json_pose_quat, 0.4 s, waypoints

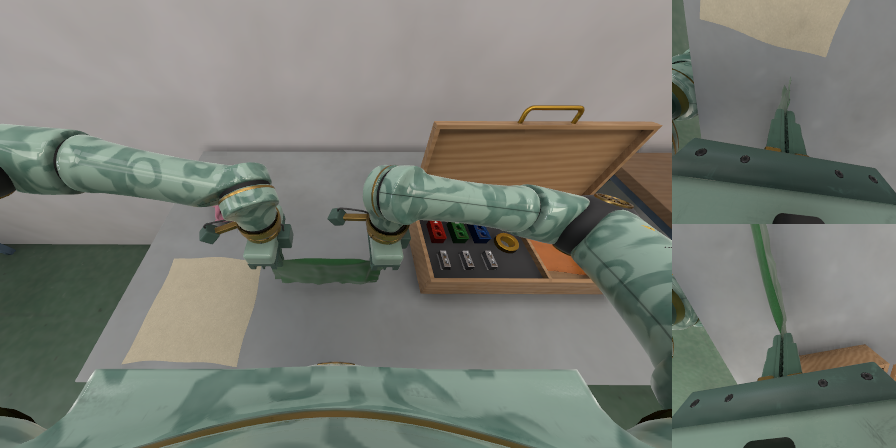R 340 -84 155, 0 0 -100, 100 1 0, 2. L 341 126 153, 0 0 -100, 100 0 0, 2. Base. Head 0 54. Camera 123 0 593, 58 0 -81, 0 -100 0
{"right": {"position": [0.340, -0.084, 0.155], "rotation": [0.003, 0.703, 0.712, 0.000], "gripper": 0.002}, "left": {"position": [0.341, 0.126, 0.153], "rotation": [0.001, 0.708, 0.706, 0.000], "gripper": 0.002}, "base": [0.000, 0.000, 0.000], "head": [0.001, 0.950]}

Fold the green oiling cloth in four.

{"right": {"position": [0.340, -0.084, 0.154], "gripper": 0.000}, "left": {"gripper": 0.000}, "head": [0.000, 0.950]}
